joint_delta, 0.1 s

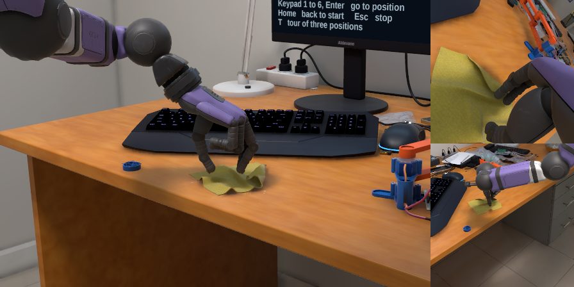R joints -37 24 62 83 -52 3, 478 116 35, -3 -5 -100, 66 -75 2, 34, tips 15 23 122, 24 72 123, 6 72 123, -9 31 78, -18 32 71. Torso joints 399. Camera -297 -702 368, 65 71 -26, 73 -68 -3

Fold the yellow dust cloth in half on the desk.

R500508480499500520499t500500500i501499500m500500500r500500500l501500500
